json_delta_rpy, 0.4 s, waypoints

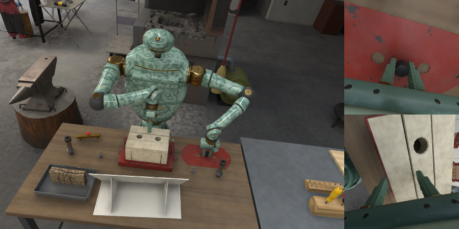R 342 4 178, 26 0 -96, 96 -1 26, 63. L 355 363 18, 1 0 -100, 2 -100 0, 25. Base. Camera 1342 89 1108, -78 2 -63, -6 99 10

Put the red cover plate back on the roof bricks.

{"right": {"position": {"x": 12.6, "y": -33.3, "z": 37.2}, "rotation": {"roll": -0.1, "pitch": 1.8, "yaw": -11.0}}, "left": {"position": {"x": -0.6, "y": 0.2, "z": 4.5}, "rotation": {"roll": 0.6, "pitch": 0.3, "yaw": -0.2}, "grip": 0.14}, "base": {"forward": 0.3, "left": -0.5, "turn_left": 0.0}}
